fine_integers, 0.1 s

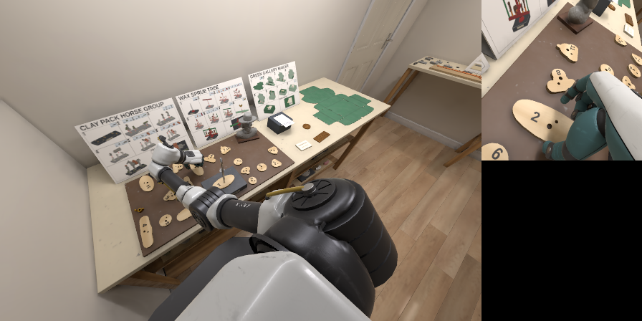R 576 -258 49, 17 -4 -99, -18 -98 1, 40, tips 15 9 124, 15 85 126, 6 43 74, -10 40 66, -22 39 60. Base. Head -45 50. Camera 47 -57 694, 45 -45 -77, -71 -71 0
57645,-25784,4927,30948,-2737,2652,3992,1492,911,12430,1513,8465,12558,613,4341,7410,-976,4041,6590,-2162,3915,5999,0,0,0,-7872,8714

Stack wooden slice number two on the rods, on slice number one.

57838,-25850,3172,30958,-2737,2689,4002,1497,892,12429,1506,8488,12556,615,4327,7480,-976,4040,6598,-2147,3917,6008,14,4,1,-7857,8716
